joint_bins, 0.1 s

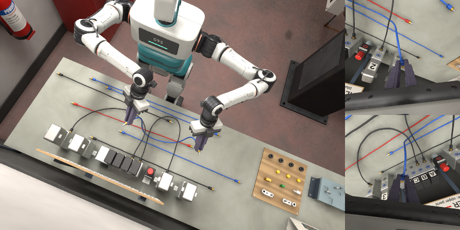R joints 116 4 -96 83 -92 87 -67, 537 24 237, 47 -7 -88, 53 82 21, 12. L joints 125 64 -107 106 -96 86 -103, 526 370 237, 44 15 -88, -57 81 -15, 12. Torso joints 379. Base. Camera 780 214 1241, -33 -1 -94, -37 92 12

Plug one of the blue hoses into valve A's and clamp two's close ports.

127 125 131 125 126 121 118 1 127 126 132 128 133 124 118 0 128 128 128 128
